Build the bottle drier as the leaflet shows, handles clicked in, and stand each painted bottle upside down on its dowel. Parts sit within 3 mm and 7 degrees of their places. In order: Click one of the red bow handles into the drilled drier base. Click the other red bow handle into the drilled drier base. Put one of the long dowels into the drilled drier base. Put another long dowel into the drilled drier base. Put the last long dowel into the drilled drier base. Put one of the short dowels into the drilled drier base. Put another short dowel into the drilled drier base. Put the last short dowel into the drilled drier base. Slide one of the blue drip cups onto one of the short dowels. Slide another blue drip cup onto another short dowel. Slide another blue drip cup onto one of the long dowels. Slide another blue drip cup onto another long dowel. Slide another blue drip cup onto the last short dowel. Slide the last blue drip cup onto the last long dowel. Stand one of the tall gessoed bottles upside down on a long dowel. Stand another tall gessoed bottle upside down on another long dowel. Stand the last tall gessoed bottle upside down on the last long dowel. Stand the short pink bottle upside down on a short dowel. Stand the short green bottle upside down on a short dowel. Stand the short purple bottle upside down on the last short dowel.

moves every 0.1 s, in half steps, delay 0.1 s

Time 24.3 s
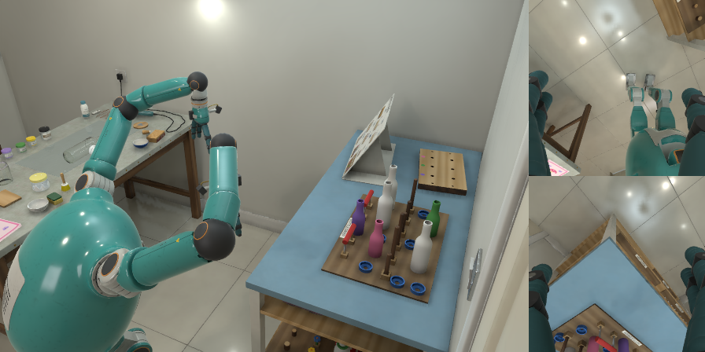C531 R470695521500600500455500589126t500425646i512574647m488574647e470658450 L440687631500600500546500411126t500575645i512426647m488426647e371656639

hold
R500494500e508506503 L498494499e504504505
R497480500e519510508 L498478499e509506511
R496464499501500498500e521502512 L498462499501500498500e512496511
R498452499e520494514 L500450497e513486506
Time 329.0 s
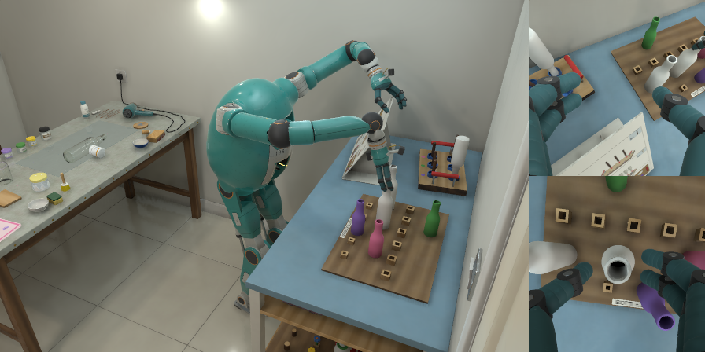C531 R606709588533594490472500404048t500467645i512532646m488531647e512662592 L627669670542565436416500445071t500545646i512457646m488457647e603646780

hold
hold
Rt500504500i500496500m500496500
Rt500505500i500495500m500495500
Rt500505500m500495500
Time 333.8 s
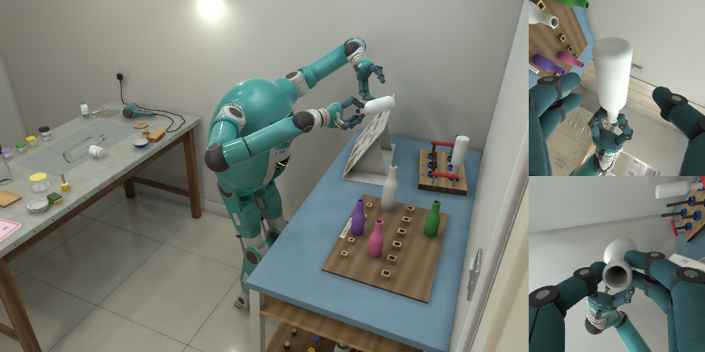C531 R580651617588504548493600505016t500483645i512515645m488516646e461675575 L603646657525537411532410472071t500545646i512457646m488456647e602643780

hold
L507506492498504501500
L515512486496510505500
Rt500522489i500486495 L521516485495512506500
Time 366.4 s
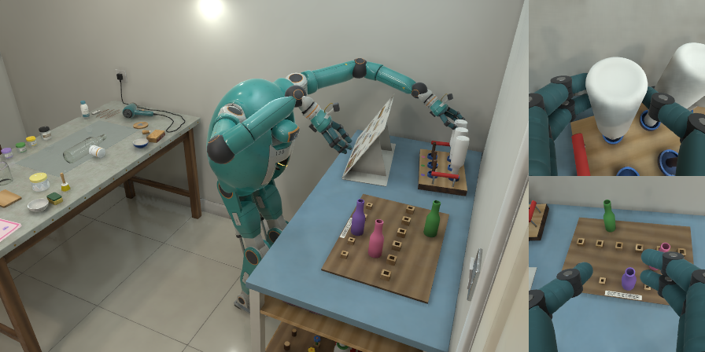C531 R566670590573564478472500404047t500467645i512532646m488531647e463667576 L711706703568551447438499421044t500530645i512469646m488469646e611665776

hold
hold
R511512484504504505500 L500502500
R522524466507508512500 L500500500t500482495i500513497m500515496
R534538448509510518500 Lt500494499i500505499m500505499
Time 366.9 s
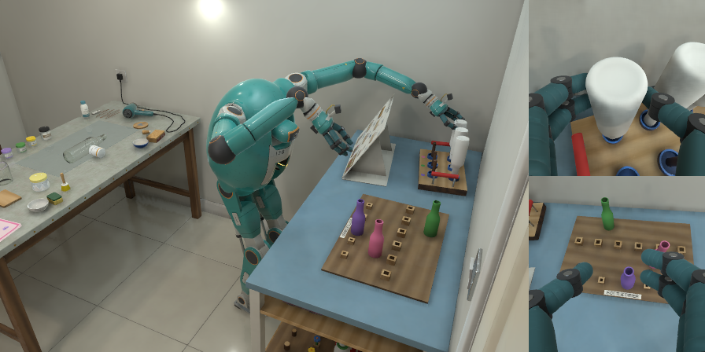C531 R568672588571567478470501405047t500467645i512532646m488531647e464667576 L710706703568551447438499421044t500530645i512469646m488469646e611665776

R540550436510512520500 Lt500501500i500499500m500499500
R543556431511514522500 Lt500502500i500498500m500498500
R545558429510516520500 Lt500503500i500497500m500497500
R544562428508516521500 Lt500503500i500496500m500496500
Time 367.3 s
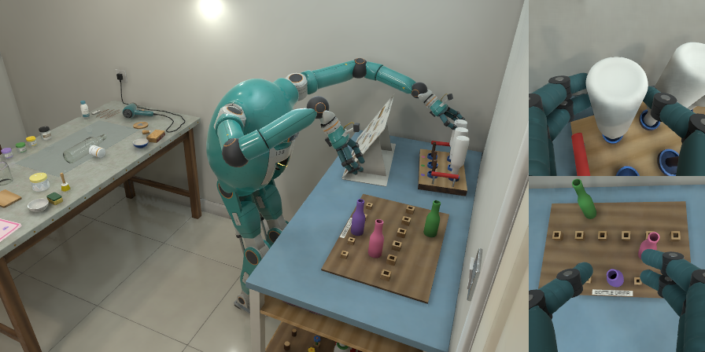C531 R576683574558579478460504408047t500467645i512532646m488531647e475670576 L710707703567551447439499421049t500533645i512467646m488467646e611665776

R544562428508514521500 Lt500509500i500492500m500492500
R542560429507514520500
R542562432507516520500 L500494500
R536560441506516518500 L500476500i500498500e496482498
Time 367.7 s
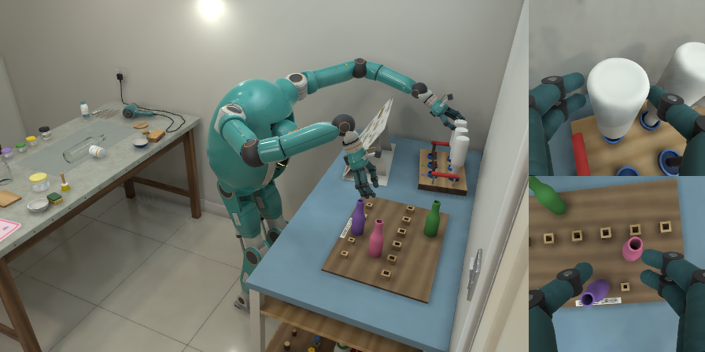C531 R585697558542588479450503413047t500467645i512532646m488531647e490673579 L711707703567551447439499421064t500541645i512460646m488460646e611665776

R528554454505514516500 L500456500e494480502
R517542473504512512500 L500440500e494480502
R509534486503510510500 L498440501
R504516492 L496432498500502500500
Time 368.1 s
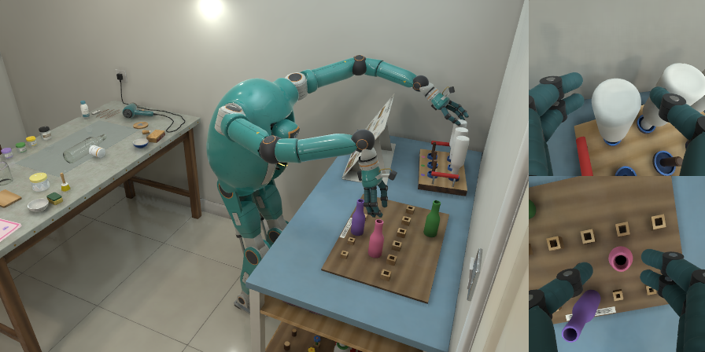C531 R590708549529594480441501419047t500467645i512532646m488531647e505673586 L711697703567551447438499421066t500542645i512459646m488459646e610661776

L488438494503504500500
L468444487505506504500
L443450477505508504500
L423462470505510504500
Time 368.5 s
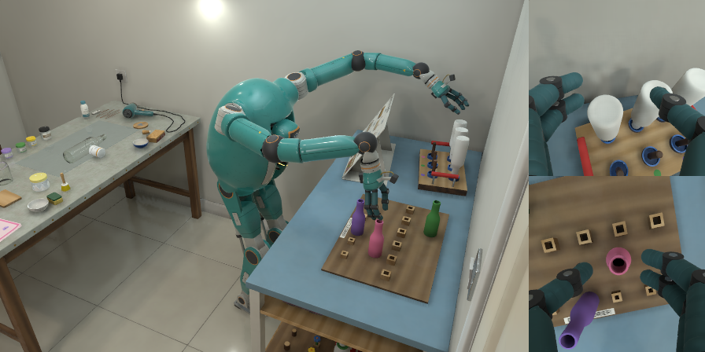C531 R591710549528594479440500420047t500467645i512532646m488531647e507673587 L705683701565554446436500423066t500542645i512459646m488459646e608656777

L411472467504512505500
L404480464504512505500
L403484463504510505500
L403488463504510505500
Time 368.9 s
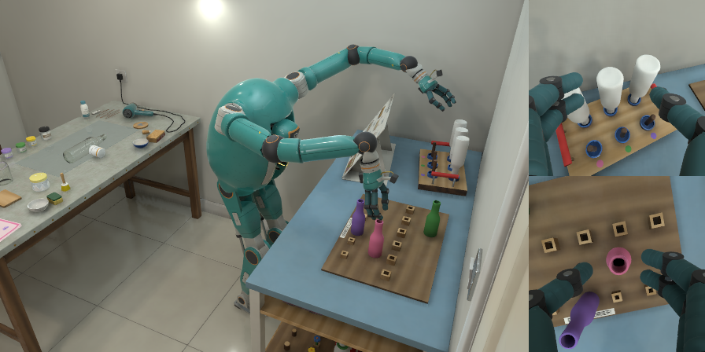C531 R591710549528594479440500420047t500467645i512532646m488531647e507673587 L685678693559557443430501429066t500542645i512459646m488459646e604651783

L404488464504510505500
L404490461504510505500e488484507
L404490461504508505500e490478500
L403490463505508504500
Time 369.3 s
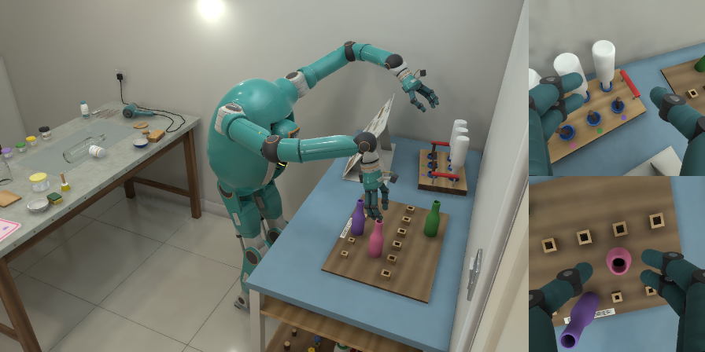C531 R591710549528594479440500420047t500467645i512532646m488531647e507673587 L664675685554560440425501434066t500542645i512459646m488459646e601648786

L401488464505510504500
L404490464504510505500
L408488463502510503500
L419488468502510503500
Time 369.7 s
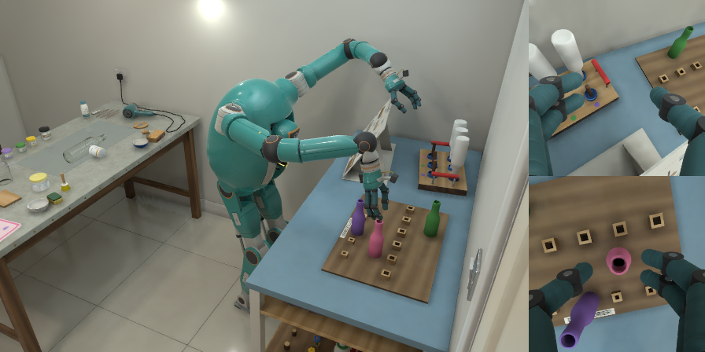C531 R591709549528594479440500420047t500467645i512532646m488531647e507673587 L642673677548563439421501438066t500542645i512459646m488459646e600645785

L430490472502510503500
L447490479502508503500
L465492486502506503500
L481494491
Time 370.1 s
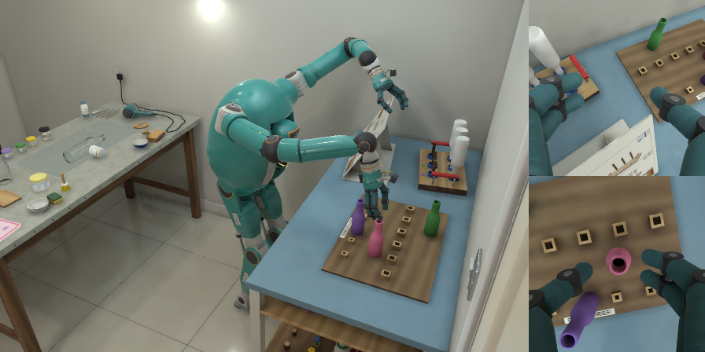C531 R591710549528594479440500420047t500467645i512532646m488531647e507673587 L628670671544564437417501444066t500542645i512459646m488459646e601642782

L492498496500502500500
L497500500
hold
hold
hold
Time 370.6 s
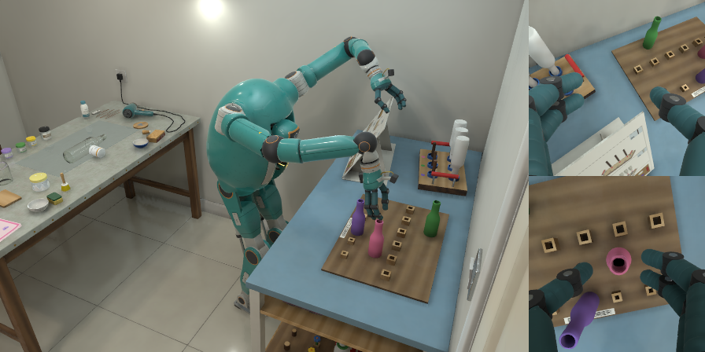C531 R591710549528594479440500420047t500467645i512532646m488531647e507673587 L627670670543565437417500445066t500542645i512459646m488459646e601641781

R500518500
R500538500501500502500
R500550500
R500548500
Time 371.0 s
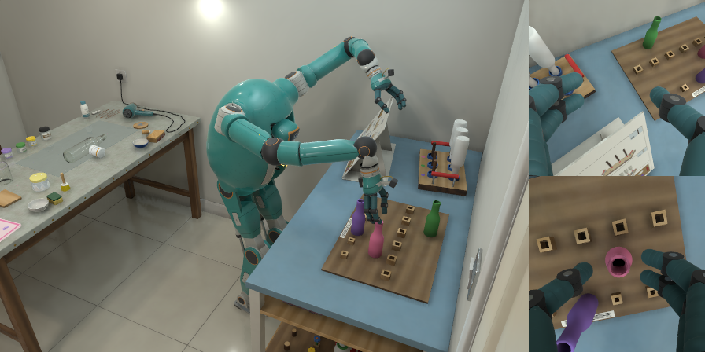C531 R591715549527594480440500420047t500467645i512532646m488531647e507675587 L627670670542565437417500445066t500542645i512459646m488459646e601642781

R500540500
R500528500
R500516500
hold
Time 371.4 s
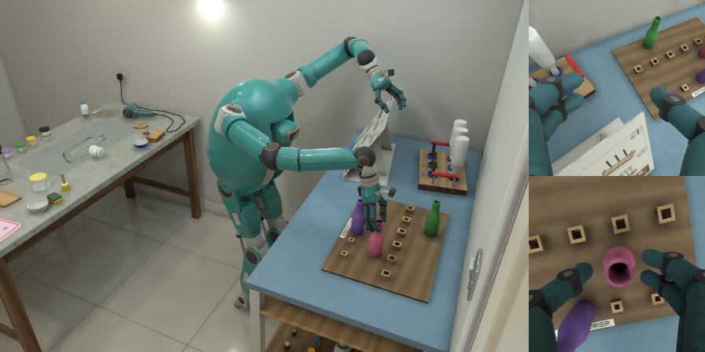C531 R591723549527594480440500420047t500467645i512532646m488531647e506680586 L627670670542565437417500445066t500542645i512459646m488459646e601642781

hold
Rt500504500i500496500m500496500
Rt500505500m500495500
Ri500496500m500495500
Rt500505500i500496500m500495500
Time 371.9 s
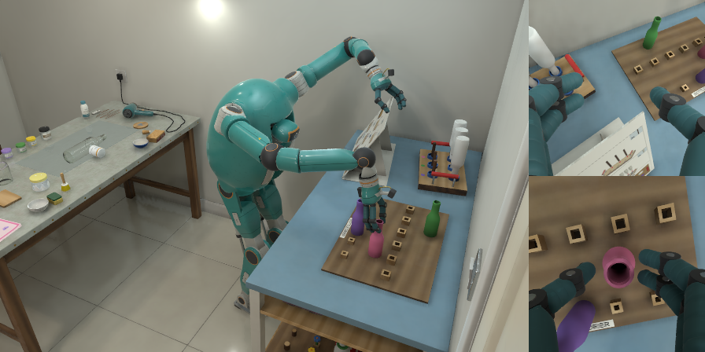C531 R591723549527594480440500420041t500471645i512529646m488528647e506680586 L627670670542565437417500445066t500542645i512459646m488459646e601641781

Rt500505500i500496500m500495500
Ri500496500m500495500
Rt500504500i500496500m500495500
Rt500504500i500496500m500495500
